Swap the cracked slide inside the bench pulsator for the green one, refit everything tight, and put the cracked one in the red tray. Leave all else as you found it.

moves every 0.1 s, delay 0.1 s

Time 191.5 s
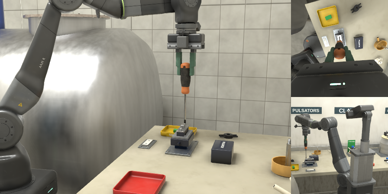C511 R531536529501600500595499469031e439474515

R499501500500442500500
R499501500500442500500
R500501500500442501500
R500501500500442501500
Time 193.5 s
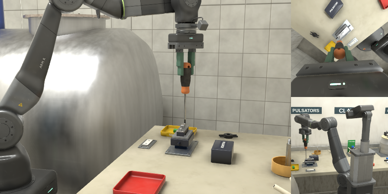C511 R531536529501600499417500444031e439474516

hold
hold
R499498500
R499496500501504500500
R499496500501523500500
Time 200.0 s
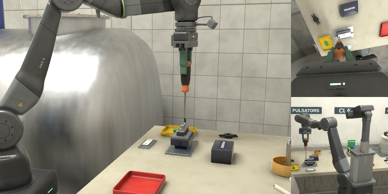C511 R531534529501600500440500420031e439474516

R499499500500557500500
R499499499500557500500
R499499499501557500500
R499499499501557500500
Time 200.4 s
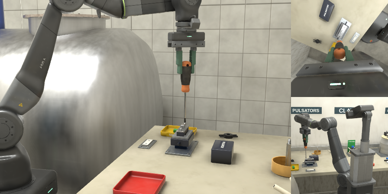C511 R531534529500600499402500483031e440474516

R499499499500557500500
R500499499500557500500
R500499499500557500500
R499499499500557500500
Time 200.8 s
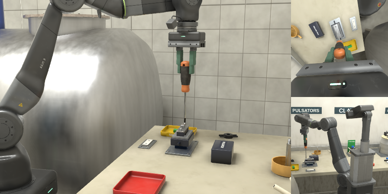C511 R532534529499600500422500563031e440474516

R499499499500557500500
R499499499500557500500
R499499499500557500500
R498499499500557499500
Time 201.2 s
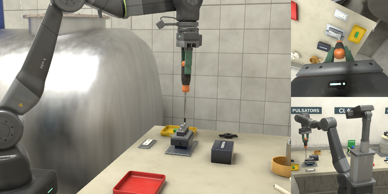C511 R532534529499600500507500600031e440475516

R498499499501557499500
R498498499501557500500
R499498499500557500500
R499499499500557500500
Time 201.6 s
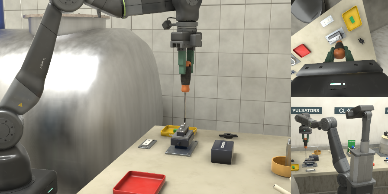C511 R531534529499600501573500568031e440474515

R498500499500553500500
R498502499500534500500
R499504500500508499500
R499502500500477499500
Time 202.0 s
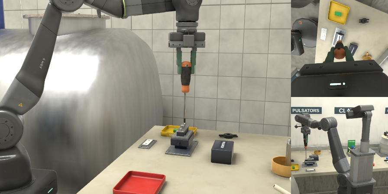C511 R532535529500600501600500503031e440474515

R499501500500454500500
R500501500500444501500
R500501500500441501500
R499501500500440500500
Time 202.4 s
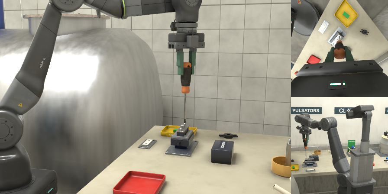C511 R532535529500600500584500555031e440474516

R499501500500441500500
R499501500500441500500
R499501500500441500500
R499501500500440500500
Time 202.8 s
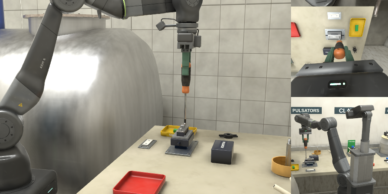C511 R532535529500600500500500600031e440475516

R499501500500440500500
R499501500500441500500
R498501500500441500500
R498501500500441500500
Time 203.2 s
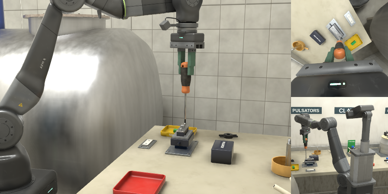C511 R532535529499600500423500564031e440474516

R498501500500440500500
R499501500500440500500
R498501500500441500500
R498501500500441500500
